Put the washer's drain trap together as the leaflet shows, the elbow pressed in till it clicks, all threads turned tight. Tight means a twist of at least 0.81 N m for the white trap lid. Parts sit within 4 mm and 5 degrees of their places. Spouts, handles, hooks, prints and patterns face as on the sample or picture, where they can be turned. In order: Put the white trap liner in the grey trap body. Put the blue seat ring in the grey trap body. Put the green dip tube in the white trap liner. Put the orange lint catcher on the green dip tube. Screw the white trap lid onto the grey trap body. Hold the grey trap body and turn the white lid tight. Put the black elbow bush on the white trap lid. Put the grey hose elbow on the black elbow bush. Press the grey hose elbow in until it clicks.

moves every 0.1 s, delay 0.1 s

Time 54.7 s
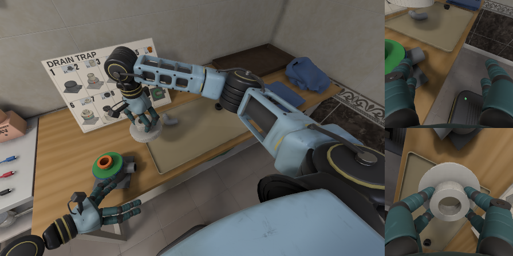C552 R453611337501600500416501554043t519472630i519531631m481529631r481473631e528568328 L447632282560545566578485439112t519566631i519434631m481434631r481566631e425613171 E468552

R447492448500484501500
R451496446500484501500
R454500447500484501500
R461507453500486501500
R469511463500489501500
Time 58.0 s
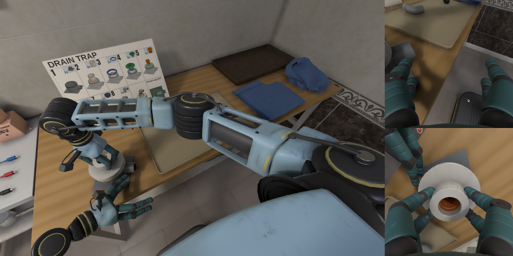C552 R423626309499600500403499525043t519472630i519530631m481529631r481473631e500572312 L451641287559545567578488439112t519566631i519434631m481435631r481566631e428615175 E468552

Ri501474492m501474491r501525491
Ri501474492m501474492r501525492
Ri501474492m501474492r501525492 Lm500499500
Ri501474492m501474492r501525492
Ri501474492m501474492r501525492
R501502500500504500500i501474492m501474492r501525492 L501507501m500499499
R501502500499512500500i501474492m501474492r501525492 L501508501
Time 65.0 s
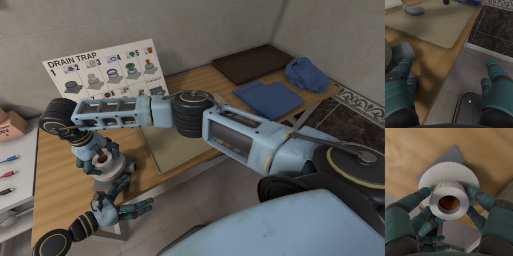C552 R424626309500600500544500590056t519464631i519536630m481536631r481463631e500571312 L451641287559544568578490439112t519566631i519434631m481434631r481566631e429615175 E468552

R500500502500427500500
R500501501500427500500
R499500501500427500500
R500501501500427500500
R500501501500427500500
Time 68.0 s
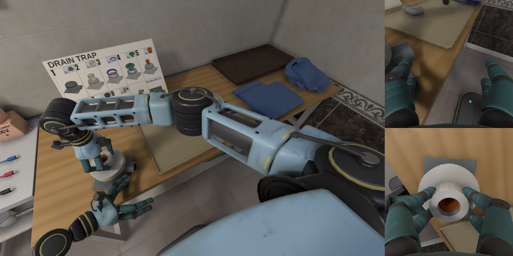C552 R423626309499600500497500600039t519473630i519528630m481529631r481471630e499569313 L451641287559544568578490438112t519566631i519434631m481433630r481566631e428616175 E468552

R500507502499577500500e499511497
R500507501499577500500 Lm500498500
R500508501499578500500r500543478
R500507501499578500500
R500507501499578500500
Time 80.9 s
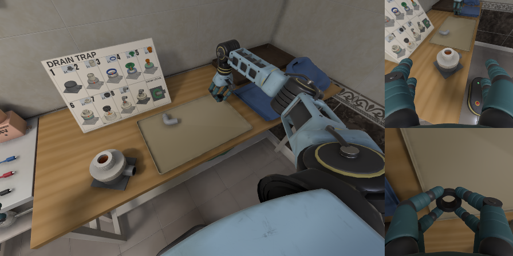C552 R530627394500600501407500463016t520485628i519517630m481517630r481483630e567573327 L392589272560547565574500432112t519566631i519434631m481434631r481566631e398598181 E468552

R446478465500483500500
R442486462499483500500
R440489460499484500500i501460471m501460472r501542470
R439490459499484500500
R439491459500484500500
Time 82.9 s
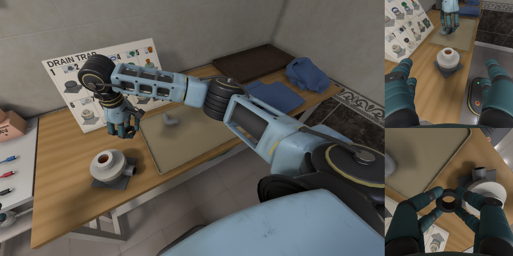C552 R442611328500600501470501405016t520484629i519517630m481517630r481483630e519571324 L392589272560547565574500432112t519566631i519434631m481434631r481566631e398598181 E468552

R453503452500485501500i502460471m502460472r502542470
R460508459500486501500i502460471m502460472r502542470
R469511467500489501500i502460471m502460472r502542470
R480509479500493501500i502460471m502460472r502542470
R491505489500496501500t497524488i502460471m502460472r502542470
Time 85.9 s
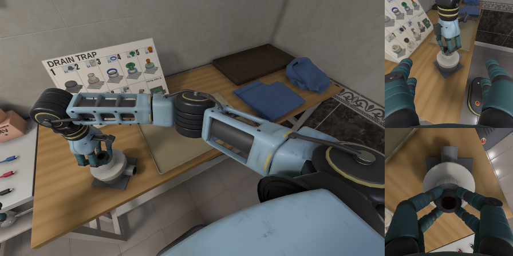C552 R424620309500600501490501401017t520484629i519517629m481517630r481483630e501571311 L392589272560547565574500432112t519566631i519434631m481434631r481566631e398598181 E468552

Ri503460470m503460472r503542469
Ri503460470m503460472r503542469
R502500499t497525488i503460470m503460472r503542469
R502502499i503460470m504460472r503542469
R502505499i503460470m504460472r503542469
R502507499t498525487i503460470m504460472r503542469
R501509499i503460470m504460472r503542469
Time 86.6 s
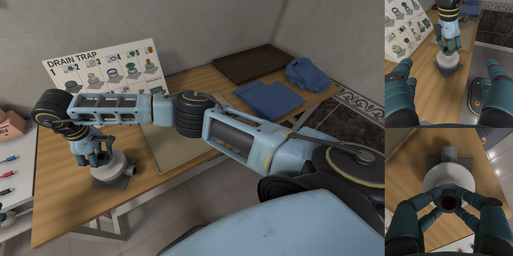C552 R424620309500600501490501401017t519483630i519517629m481517630r481483630e501572312 L392589272560547565574500432112t519566631i519434631m481434631r481566631e398599181 E468552

R501510499i503460471m504460472r503542469
R501511499i504460471m504460472r503542469
R501513500499500499500t500527485i500461473r500542471 L500500501
hold
hold
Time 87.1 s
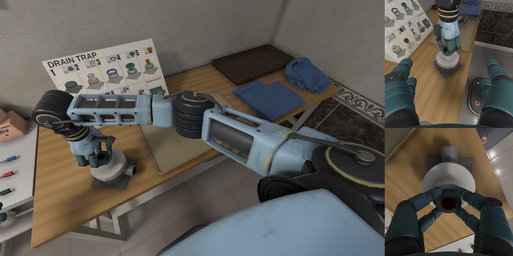C552 R423621309499600501490501401016t520484629i519516629m481516629r481483630e500572312 L391589273560547565574500432112t519566631i519434631m481434631r481566631e397599182 E468552

hold
R501508500t499520490i500469482m500468481r500534480
R501503500t499507498i500488496m500488496r500513496
R501499500t500499500i500501500m500501500r500499500
R502497500t499497500i500503500m500503500r500497500
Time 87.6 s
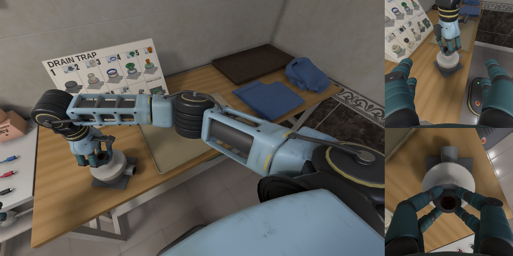C552 R424620309500600501490501400018t521483629i519517629m481516629r481482630e500572312 L391589273560547565574500432112t519566631i519434631m481434631r481566631e397598182 E468552

R502496500t499495500i500504500m500505500r500495500
Rt499490501i500509501m500510501r500491501
Rt499489502i500510501m500511501r500490501
Rt498492501m500508501r500493501
Rt499498501i500504501m500504501r500497501
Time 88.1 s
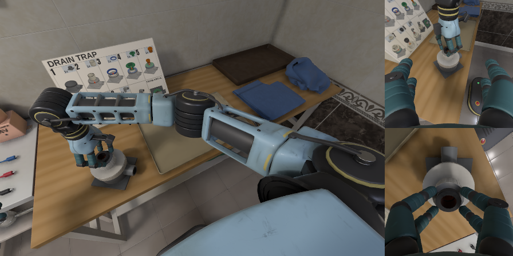C552 R424619309500600500490500401039t520472631i519527630m481527631r481472631e501571312 L392589273560547565574500432112t519566631i519434631m481434631r481566631e398598181 E468552

Ri500501500m500501500
Rt500501500r500501500
Ri500499500
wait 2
R502488499500499500500t500502500i500497500m500497500r500504499
R503477502501498500500t500506499i500492499m500492499r500509498
R513475515501495501500t500501500i500499500m500499500r500501500
R525483530502493501500t500499500i500501500r500498500
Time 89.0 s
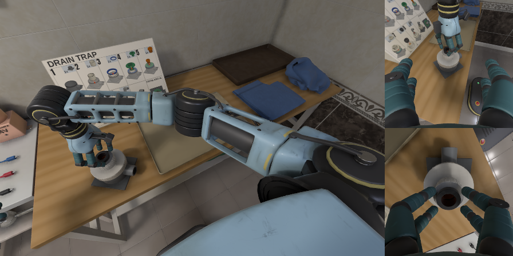C552 R424617309500600501491501400037t519473631i519526631m481527631r481474631e501570312 L392589272560547565574500432112t519566631i519434631m481434631r481566631e398598181 E468552

R536495545503491501500
R543504554503490501500
R546510557503490500500
R547512558503490500500
R549514557503490500500e545508519
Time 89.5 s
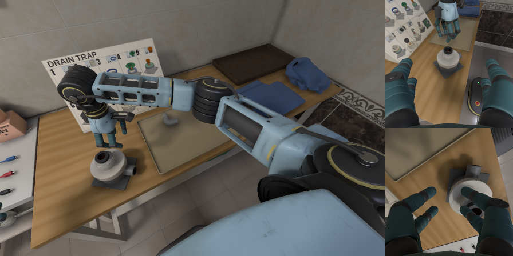C552 R436614325498600504502504400038t519473631i519527631m481527631r481473631e514569322 L392589272560547565574500432112t519566631i519434631m481434631r481566631e398598181 E468552

R550516556503490500500
R552518554504490500500
R554520552504490500500
R555522550504490500500
R555523549504490500500
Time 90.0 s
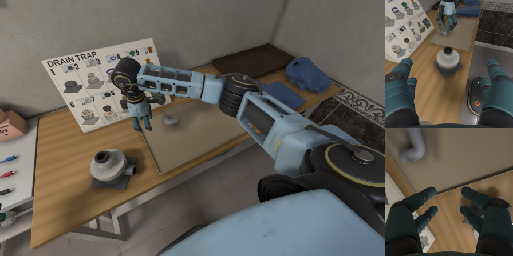C552 R455621347497600508516508402038t519473631i519527631m481527631r481473631e532572328 L392589272560547565574500432112t519566631i519434631m481434631r481566631e398598181 E468552

R555525547504491500500
R552525545504491500500
R546525538503492499500
R537522531503493499500
R525515520
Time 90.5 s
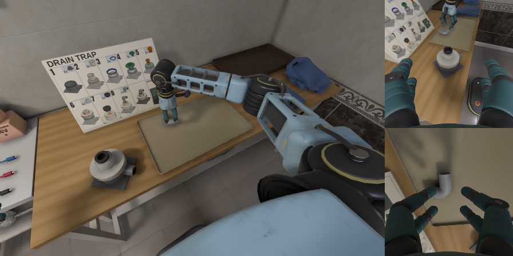C552 R475630366496599512528513405038t519473631i519527631m481527631r481473631e548574329 L392589272560547565574500432112t519566631i519434631m481434631r481566631e398598181 E468552

hold
hold
hold
hold
hold
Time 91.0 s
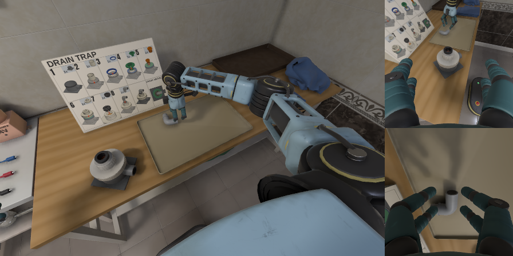C552 R481634371496599513532514406038t519473631i519527631m481527631r481473631e552575329 L392589272560547565574500432112t519566631i519434631m481434631r481566631e398598181 E468552

hold
R500500499
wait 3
R501507499
R501515499499500501500
R501521498
R501523498
R501520499
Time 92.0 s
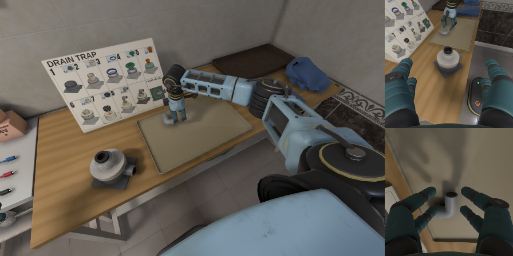C552 R481638371495599513532513406038t519473631i519527631m481527631r481472631e551576329 L392589272560547565574500432112t519566631i519434631m481434631r481566631e398598181 E468552

R501516499
hold
hold
R501501500
hold
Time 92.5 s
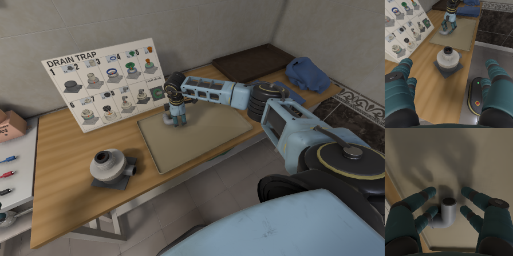C552 R481644371495599512532513406038t519473631i519527631m481527631r481472631e551578328 L392589272560547565574500432112t519566631i519434631m481434631r481566631e398598181 E468552

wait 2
Rm500491501r500509501
Rm500490501r500510501
Rm500489500r500511500
Rm500488499r500512499
Rm500487498r500513498
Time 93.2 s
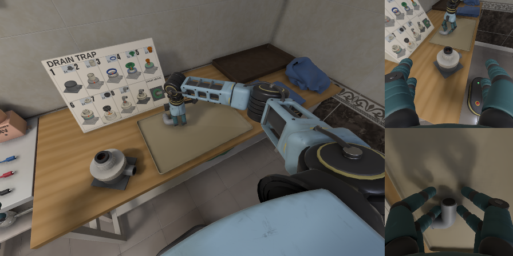C552 R481644371495599512532513406038t519473631i519527631m481520632r481480632e551578328 L392589272560547565574500432112t519566631i519434631m481434631r481566631e398598181 E468552

Rm500487498r500513498
Rm500487497
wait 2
R501489499499500501500r500513496
R501475500497502502500
R501456500490506506500
R500443498481510510500
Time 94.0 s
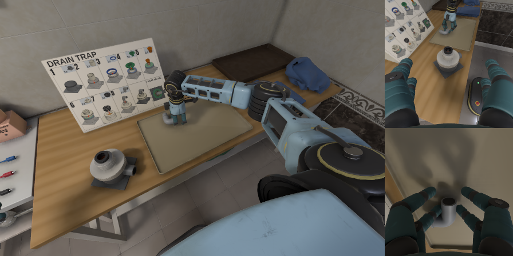C552 R481641371494599512531513406038t519473631i519527631m481519633r481481633e551577328 L392589272560547565574500432112t519566631i519434631m481434631r481566631e398598181 E468552

R494436492473514514500
R486437482467516515500
R474447469464517515500
R465459458464516513500
R459469450464515511500
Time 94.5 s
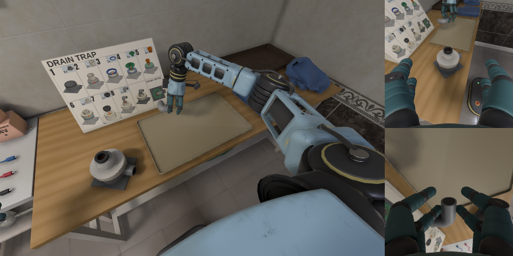C552 R477619366478596481514484402038t519472631i519527631m481519633r481481633e550572330 L392589272560547565574500432112t519566631i519434631m481434631r481566631e398598181 E468552

R456475446464514509500
R456479443463513507500
R457481442463512506500
R459482440462511505500
R460483438462509505500
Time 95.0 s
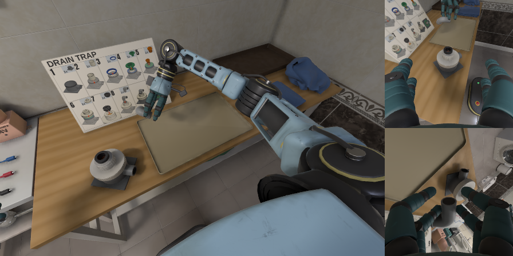C552 R460609345461574446501441419038t519472631i519527631m481519633r481481633e543576329 L392589272560547565574500432112t519566631i519434631m481434631r481566631e398598181 E468552

R462485436462508504500
R464487436461506502500
R465491436461505501500
R467496437462503500500
R471503444466502500500
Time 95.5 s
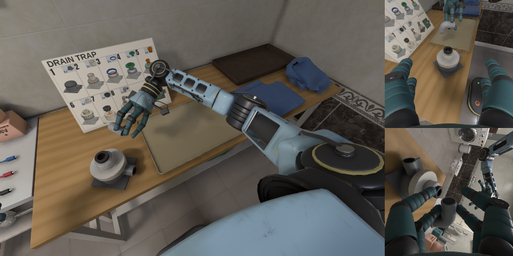C552 R445602321451538422496409458038t519472631i519527631m481519633r481481633e537586324 L392589272560547565574500432112t519566631i519434631m481434631r481566631e398598181 E468552

R477509455472501500500
R486510470481501500500
hold
hold
hold
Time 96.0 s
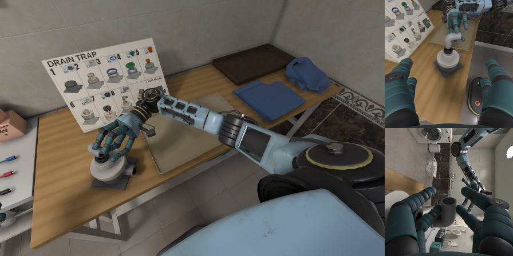C552 R436604304450510414495400492038t519472631i519527631m481519633r481481633e532596317 L392589272560547565574500432112t519566631i519434631m481434631r481566631e398598181 E468552

hold
hold
R501500500500500501500
R502502501499500501500
R502505502499499501500
R503506503
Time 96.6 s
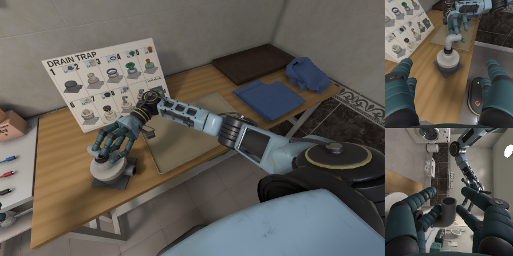C552 R436605304450508414496400493038t519472631i519527631m481519633r481481633e532597316 L392589272560547565574500432112t519566631i519434631m481434631r481566631e398598181 E468552

R502507502499499500500
R502507501
R501507500
R501507500
R502507499
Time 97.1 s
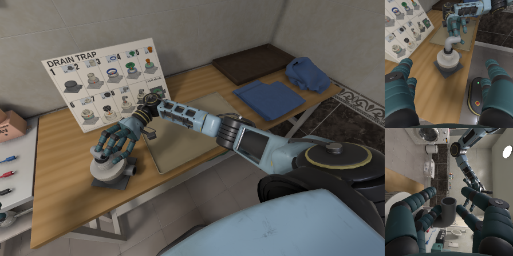C552 R436607305451507413496400494038t519472631i519527631m481519633r481481633e530597315 L392589272560547565574500432112t519566631i519434631m481434631r481566631e398598181 E468552

R502507499
R502507499
R501507500
R501505500
hold
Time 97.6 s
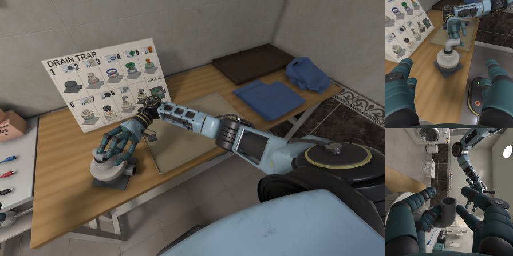C552 R436611305451507413496400494038t519472631i519527631m481519633r481481633e530597315 L392589272560547565574500432112t519566631i519434631m481434631r481566631e398598181 E468552

R502501499
hold
hold
hold
hold
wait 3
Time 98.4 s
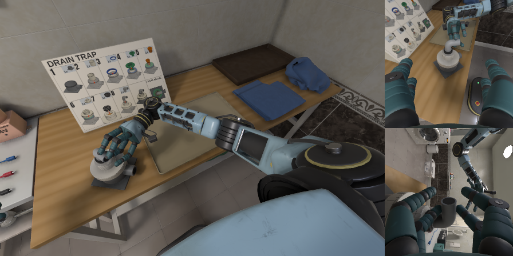C552 R436611305451507413496400494038t519472631i519527631m481519633r481481633e530597315 L392589272560547565574500432112t519566631i519434631m481434631r481566631e398598181 E468552

Rm500493498r500507498
Rm500499500r500501500
Rt500498500i500502500m500502500r500498500
R502499500t500496500i500504500m500504500r500496500
Rt500495500i500505500m500505499r500495499
Rt500499500i500501500
Rt500502500i500499500m500510498r500490498
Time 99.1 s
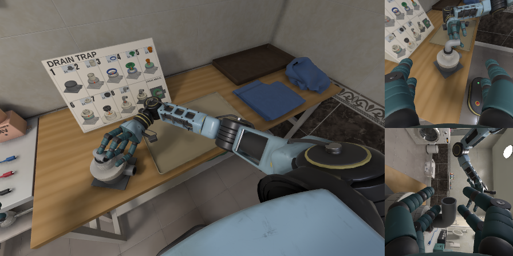C552 R436611305451507413496400494046t519469631i519531631m481524633r481477633e530597315 L392589272560547565574500432112t519566631i519434631m481434631r481566631e398598181 E468552

Rm500507498r500493498
Rm500504499r500496499
Rm500500499
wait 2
R507498510501500499500
R513495520505500498500
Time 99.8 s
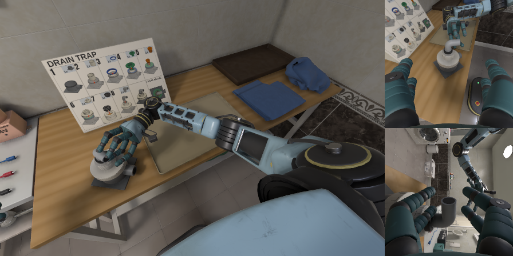C552 R436611305451507413496400494042t519471631i519529631m481530631r481470631e530597315 L392589272560547565574500432112t519566631i519434631m481434631r481566631e398598181 E468552

R517488526514500492500
R516480524523500487500
R511470516530500482500
R506463508534501479500
R501460501536501478500
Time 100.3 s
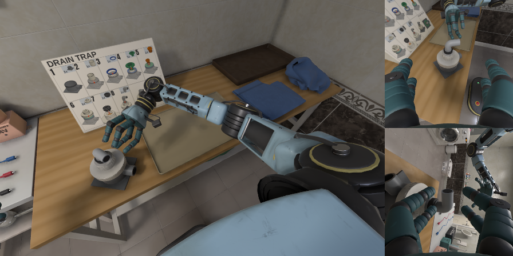C552 R441605313454535418482406470042t519471631i519529631m481529631r481470631e534590321 L392589272560547565574500432112t519566631i519434631m481434631r481566631e398598181 E468552

R496462496537501478500e487451517
R489470492536501479500
R483478488536501479500
R476488483536501479500
R472496480537501479500
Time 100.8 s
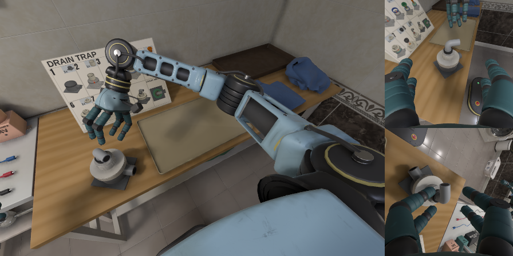C552 R438594312471580448458440432042t519471631i519529631m481529631r481470631e529571328 L392589272560547565574500432112t519566631i519434631m481434631r481566631e398598181 E468552

R473504481536501479500
R477510484534501481500
R485514489529501484500
R492516493524500487500
R498511497516500492500
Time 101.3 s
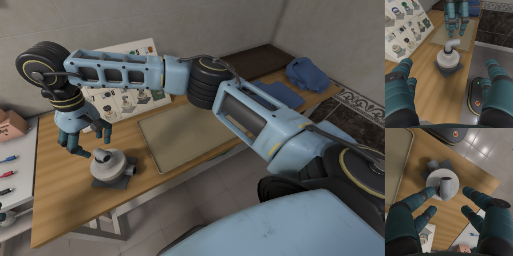C552 R429598306495599490448488416042t519471631i519529631m481529631r481470631e509556321 L392589273560547565574500432112t519566631i519434631m481434631r481566631e398598182 E468552

R500506498
hold
hold
hold
R502508499
R502516500499499500500
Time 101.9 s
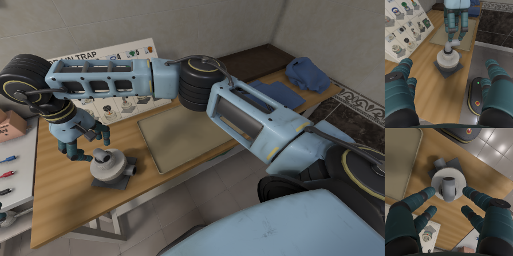C552 R428600306500600500447500415042t519471631i519529631m481530631r481470631e504554317 L392589273560547565574500432112t519566631i519434631m481434631r481566631e398598181 E468552

R502522500
R502523500
R502520500
R502515500
R501509500
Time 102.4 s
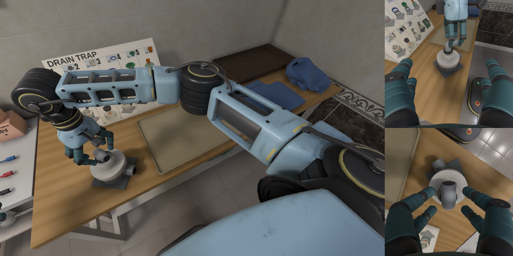C552 R429607306500600499448500414042t519471631i519529631m481530631r481470631e504558317 L392589272560547565574500432112t519566631i519434631m481434631r481566631e398598181 E468552

hold
hold
R502500499
hold
hold
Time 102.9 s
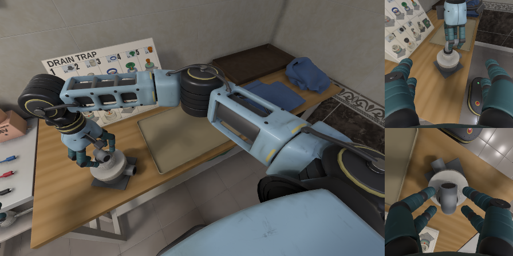C552 R429610306500600499448500414042t519471631i519529631m481530631r481470631e504559317 L392589272560547565574500432112t519566631i519434631m481434631r481566631e398598181 E468552

Rt500505500i500495500m500494500r500507499
Rt500511500i500489500m500488500r500513499
Rt500511500i500489500m500488500r500513500
Rt500502500i500498500m500498500r500502500
Rt500508497i500486495m500486495r500514495
Rt500520491i500469485m500468484r500532484
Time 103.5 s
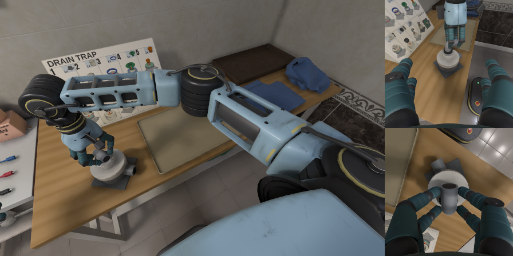C552 R429610306500600499448500414025t519480631i519522631m481521631r481479632e505559317 L392589272560547565574500432112t519566631i519434631m481434631r481566631e398598181 E468552

Rt500530483i500456471m500456470r500544470
hold
Rt500528485
Rt499527486m500457470
hold
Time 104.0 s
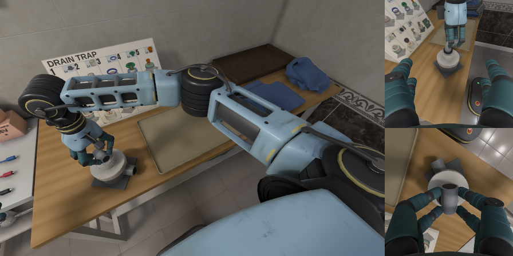C552 R429610306500600499448500414020t519483629i519519630m481519630r481482630e505559317 L392589272560547565574500432112t519566631i519434631m481434631r481566631e398598181 E468552

hold
R502499501500493500500
R502499502500486500500
R503499503500478500500
R503500504500473500500
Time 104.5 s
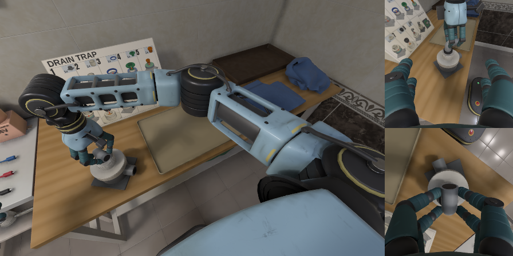C552 R429610306500600499456500410020t518483629i519519630m481519630r481482630e505559317 L392589272560547565574500432112t519566631i519434631m481434631r481566631e398598181 E468552

R503500504501473500500
R503500504501476500500
R502499503501483500500
hold
R502499500500496500500
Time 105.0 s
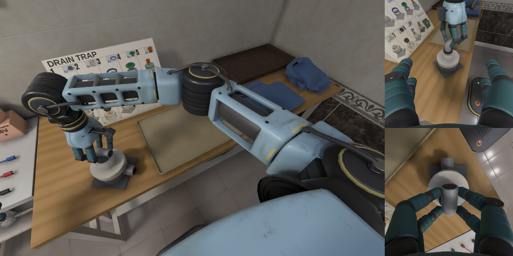C552 R429610308501600500486500401020t518483629i519519630m481519630r481482630e505558318 L392589273560547565574500432112t519566631i519434631m481434631r481566631e398598182 E468552

hold
hold
hold
R501502501
R501505501
R501508501
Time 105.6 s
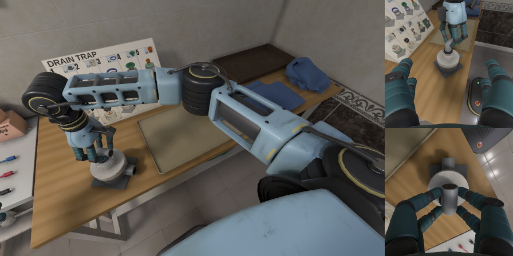C552 R429610308501600500488500401020t518483629i519519630m481519630r481482630e505558318 L392589272560547565574500432112t519566631i519434631m481434631r481566631e398598182 E468552

R502511501
R501513501
R501515501
R500515501
R500516501
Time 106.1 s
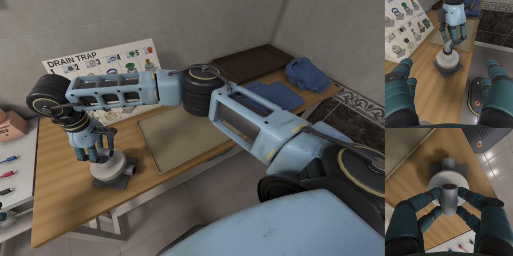C552 R429611309500600499488499401020t518482629i519519630m481519630r481482630e504559319 L391589273560547565574500432112t519566631i519434631m481434631r481566631e397598182 E468552

hold
hold
hold
R500508501
R500501501
R500497501
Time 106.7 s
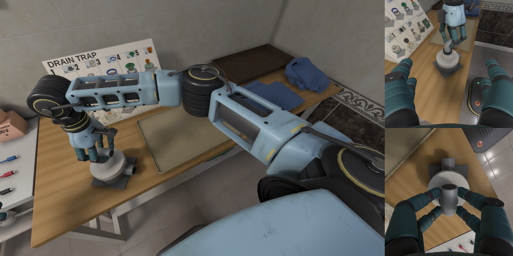C552 R429611309500600500488500401020t518482629i519519629m481518630r481482630e504559319 L391589273560547565574500432112t519566631i519434631m481434631r481566631e397598183 E468552

R500494501
R501494500
hold
hold
hold
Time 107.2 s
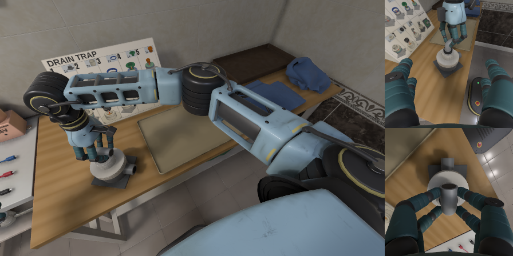C552 R430610308501600499488499401020t518482629i519518630m481518630r481482630e506558318 L392588272560547565574500432112t519566631i519434631m481434631r481566631e398598181 E468552

hold
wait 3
R502497499
R502496499
hold
hold
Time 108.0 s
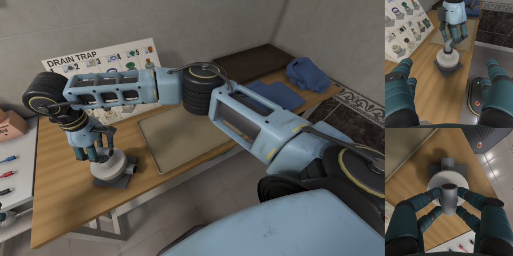C552 R430610308501600500488500401020t518482629i519518630m481518630r481482630e505558318 L392589272560547565574500432112t519566631i519434631m481434631r481566631e398598181 E468552

hold
R501500500
R501502500
hold
hold
hold
